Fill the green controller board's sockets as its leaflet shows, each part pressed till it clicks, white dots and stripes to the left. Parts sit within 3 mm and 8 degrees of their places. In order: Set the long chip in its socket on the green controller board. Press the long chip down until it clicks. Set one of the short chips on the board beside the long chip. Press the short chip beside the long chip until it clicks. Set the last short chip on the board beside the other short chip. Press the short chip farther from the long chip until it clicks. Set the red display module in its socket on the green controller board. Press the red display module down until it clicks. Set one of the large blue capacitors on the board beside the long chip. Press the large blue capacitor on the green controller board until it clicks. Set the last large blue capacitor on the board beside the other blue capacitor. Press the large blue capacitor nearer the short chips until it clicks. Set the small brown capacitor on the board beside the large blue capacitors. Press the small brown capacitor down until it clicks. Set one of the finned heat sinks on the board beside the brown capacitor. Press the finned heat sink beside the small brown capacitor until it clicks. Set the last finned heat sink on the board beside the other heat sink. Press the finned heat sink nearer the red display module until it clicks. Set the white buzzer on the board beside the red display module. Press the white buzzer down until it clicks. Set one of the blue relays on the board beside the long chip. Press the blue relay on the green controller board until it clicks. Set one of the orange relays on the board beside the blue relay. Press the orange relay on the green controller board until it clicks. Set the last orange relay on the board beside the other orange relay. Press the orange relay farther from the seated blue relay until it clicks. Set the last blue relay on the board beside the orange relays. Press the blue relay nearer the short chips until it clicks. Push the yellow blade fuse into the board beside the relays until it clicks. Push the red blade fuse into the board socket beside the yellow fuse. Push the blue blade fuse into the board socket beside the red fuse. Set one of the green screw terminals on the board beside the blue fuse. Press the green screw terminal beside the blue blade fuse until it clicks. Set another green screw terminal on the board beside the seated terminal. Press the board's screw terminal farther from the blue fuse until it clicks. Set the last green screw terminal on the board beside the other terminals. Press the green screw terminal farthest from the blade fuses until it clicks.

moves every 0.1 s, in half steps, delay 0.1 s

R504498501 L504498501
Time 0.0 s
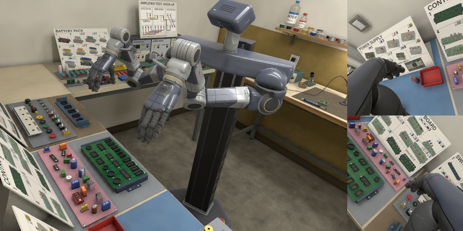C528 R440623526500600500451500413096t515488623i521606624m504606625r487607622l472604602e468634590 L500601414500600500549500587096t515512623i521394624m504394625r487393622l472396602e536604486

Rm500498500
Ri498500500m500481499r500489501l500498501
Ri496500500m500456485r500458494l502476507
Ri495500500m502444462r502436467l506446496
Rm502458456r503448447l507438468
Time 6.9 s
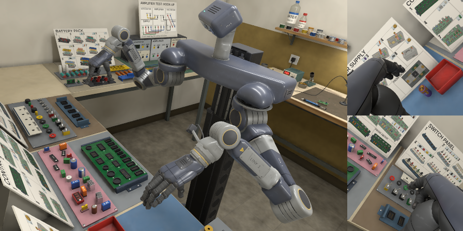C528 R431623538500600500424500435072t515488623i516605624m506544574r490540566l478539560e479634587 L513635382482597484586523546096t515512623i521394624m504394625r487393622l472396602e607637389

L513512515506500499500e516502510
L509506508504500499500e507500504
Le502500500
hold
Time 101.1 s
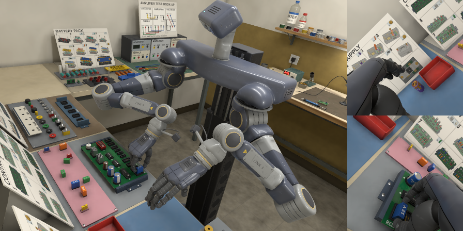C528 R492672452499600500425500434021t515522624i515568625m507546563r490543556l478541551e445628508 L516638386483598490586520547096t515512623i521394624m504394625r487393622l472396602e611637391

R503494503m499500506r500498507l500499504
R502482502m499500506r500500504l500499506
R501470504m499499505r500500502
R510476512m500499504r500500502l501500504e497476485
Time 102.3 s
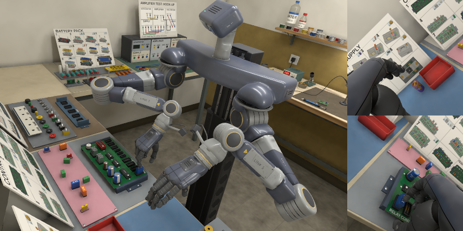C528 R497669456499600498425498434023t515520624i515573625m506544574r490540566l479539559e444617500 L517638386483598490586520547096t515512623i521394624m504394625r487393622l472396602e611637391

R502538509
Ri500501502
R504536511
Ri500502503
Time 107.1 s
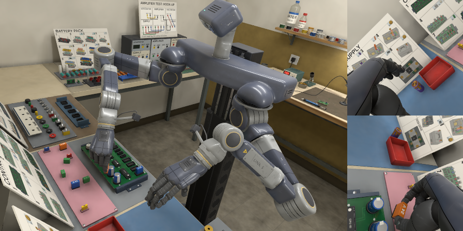C528 R464661438499600500498500400012t515527624i515565625m506544566r490540559l479540554e437595536 L516638386483598490586519547096t515512623i521394624m504394625r487393622l472396602e611637392

R555500548500560500500
R557504549498562500500m500501498r499501499l500501499
R559512551500564500500
R557520549500562500500e501542408 Le498500500
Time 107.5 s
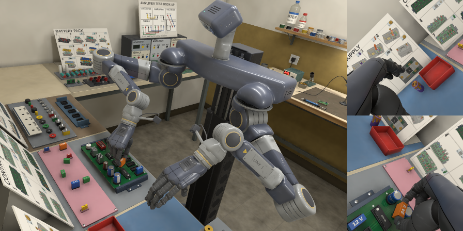C528 R476662449500600499454500411013t515527624i515565625m506544564r490541557l479541552e437597533 L516638386483598490586520547096t515512623i521394624m504394625r487393622l472396602e611637391

R552528544500556502500r500502499l500501499e507544399
R538536533500540502500
R522536521502524500500
R510524512502512500500
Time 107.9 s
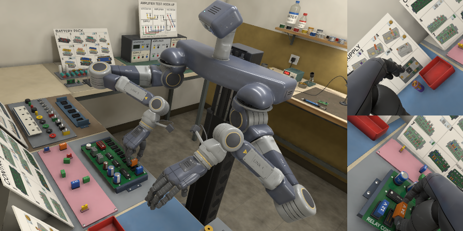C528 R485667456499600498428498431013t515527624i515565625m506545563r490543556l478542551e438607516 L516638385483598490586520547096t515512623i521394624m504394625r487393622l472396602e611637391

hold
hold
hold
R502500502499500496500
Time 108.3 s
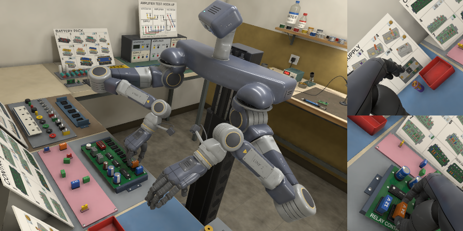C528 R486671457499600499424499435013t515527624i515565625m506545563r490543556l478542551e439610513 L516638386483598490586520547096t515512623i521394624m504394625r487393622l472396602e611637391

R502502502497500493500
R502504502497500495500
R502508502t501509498i501491498
R502508502t500503499i500497499
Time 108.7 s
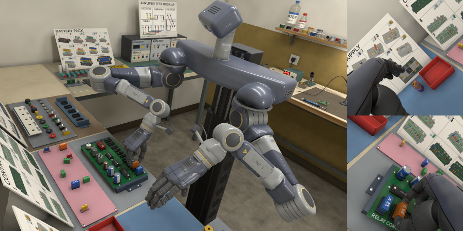C528 R487671457502600498424500435013t515527624i515565625m506545563r490543556l478542551e439611515 L516638386483598490586520547096t515512623i521394624m504394625r487393622l472396602e611637391

R502506502t500499500i500501500
Rt500498500i500502500
Rt500497500i500503500
Rt500496500i500504500
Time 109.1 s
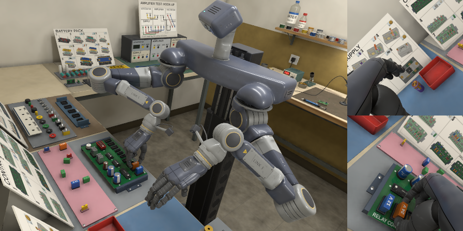C528 R487672457502600498424500435016t515525624i515567626m506545563r490543556l478542551e439611515 L516638386483598490586520547096t515512623i521394624m504394625r487393622l472396602e611637391

R502498502t500495500i500506500m500499505r500498504l501498502
R502496502t500497500m500498507r500499504l500499503
R502494502m500498508r500498507l501498506
R502480502m500500506l500499503
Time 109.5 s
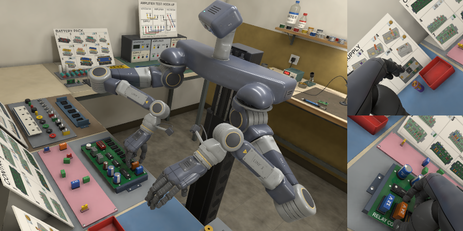C528 R487672458502600498424500435022t515521624i515572626m506543567r490541559l478541553e439611515 L516638386483598490586520547096t515512623i521394624m504394625r487393622l472396602e611637391

R503468505m500501504r500500504e501482496
R512474511502500502500m500500502r500500502l500500502
R521488517m500500502r500500502
R526500522502500502500
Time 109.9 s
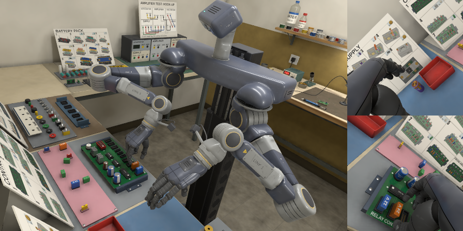C528 R488667459501600498424500435023t515520624i515574626m506543573r490541564l478540557e439609514 L516638386483598490586520547096t515512623i521394624m504394625r487393622l472396602e611637391

R524506521503500503500m500501501r500500502l500500502
R516512514
R507518508
R501522506l501499501e502504500
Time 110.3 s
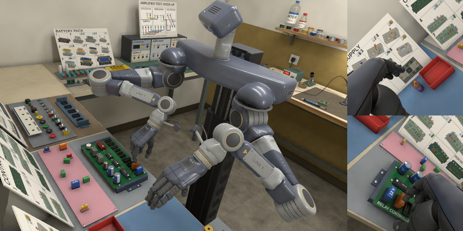C528 R492668462500600499424499435023t515520624i515573625m506544574r490541566l478540559e440612508 L516638386483598490586520547096t515512623i521394624m504394625r487393622l472396602e611637391

R500528508e502504502
R500534510e501506504
R500538510e501512506
hold
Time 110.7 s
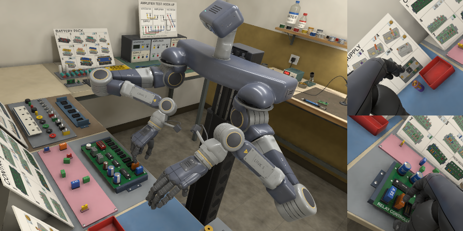C528 R492669462498600496424496435023t515520624i515572624m506544574r490541566l479539560e441611508 L517638386483598490586520547096t515512623i521394624m504394625r487393622l472396602e611637391

R502536511i500502502
hold
Ri499503503
R502530511
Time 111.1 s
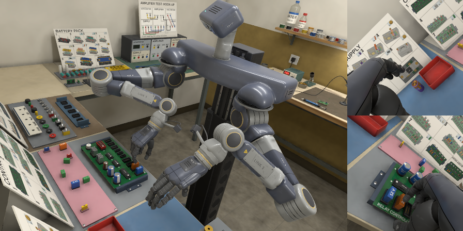C528 R492669462497600495424494435023t515520624i515572624m506544574r490541566l479539560e441612508 L517638386483598490586520547096t515512623i521394624m504394625r487393622l472396602e611637391

R503512507
R497492505
R470484508t500501500i500499500
R442482514e478460595
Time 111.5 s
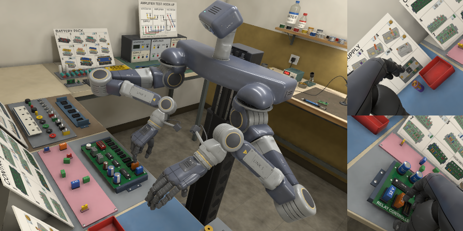C528 R492668462499600498424498435024t515520624i514575626m506544574r490541566l479539560e440612508 L516638385483598491586520547096t515512623i521394624m504394625r487393622l472396602e611637391

R417486523e482444635
R400492526500498500500i500499499
R392494528500498500500
R390496528500498500500e531458644
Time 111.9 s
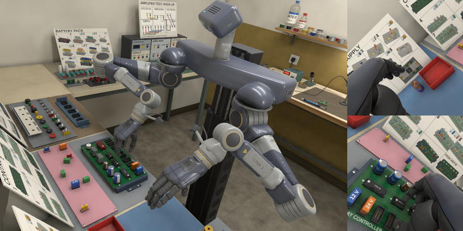C528 R472666467500600500425500434022t515521624i515573625m506544574r490541566l479539560e437602535 L516638386483598490586520547096t515512623i521394624m504394625r487393622l472396602e611637391

R388498525e538460619
R388500525500498500500e540464592
R390500526e536470571
R390502526498498500500e530472549
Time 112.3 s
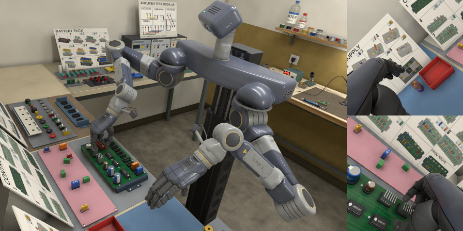C528 R450665471500600501425500433022t515521624i515572625m506544574r490541566l479539560e445593561 L516638386483598490586520547096t515512623i521394624m504394625r487393622l472396602e611637391

R390504526e522478529
R392504526500498502500e515482517
R397508525500496502500e507488506
R401510522
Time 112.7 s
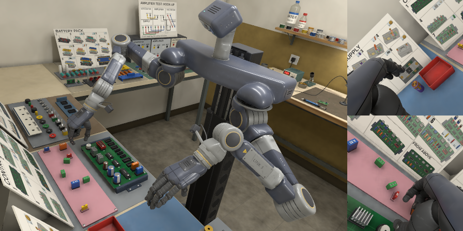C528 R423667478500600500427500432022t515521624i515572625m506544574r490541566l479539560e450587569 L516638386483598490586520547096t515512623i521394624m504394625r487393622l472396602e611637391

R420514520
R444516515
R472510506
R493502503
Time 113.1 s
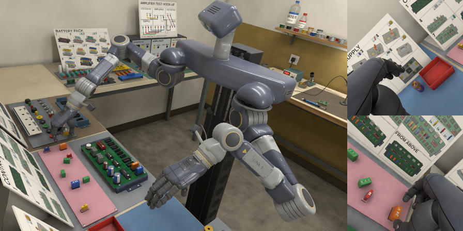C528 R408670481500600500427500432022t515521624i515572625m506544574r490541566l479539560e450588569 L516638386483598490586520547096t515512623i521394624m504394625r487393622l472396602e611637391

hold
hold
R502500500
hold
hold
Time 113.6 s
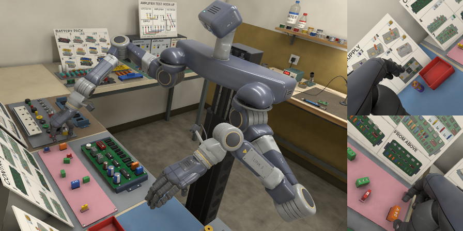C528 R407670481500600500427500432022t515521624i515572625m506544574r490541566l479539560e449589569 L516638386483598490586520547096t515512623i521394624m504394625r487393622l472396602e611637391

R502500500
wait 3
R504500501e502526511
Re505558517
R502498500e506576520
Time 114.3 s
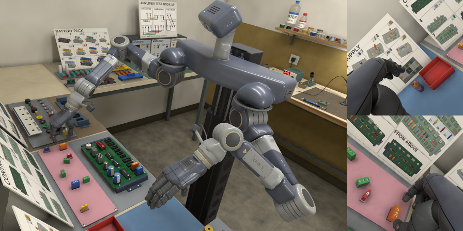C528 R407670481500600500427500431022t515521624i515572625m506544574r490541566l479539560e449591569 L516638386483598490586520547096t515512623i521394624m504394625r487393622l472396602e611637391

Re509580514
Re510576508
Re512576502
R502500500e515576499
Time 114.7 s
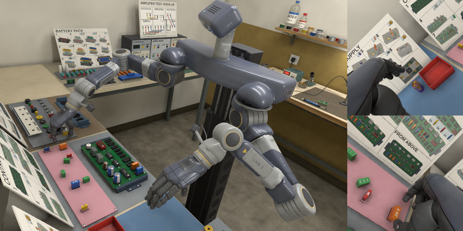C528 R407670481500600500427500432022t515521624i515572625m506544574r490541566l479539560e452608573 L516638386483598490586520547096t515512623i521394624m504394625r487393622l472396602e611637391

Re511556496
hold
hold
hold
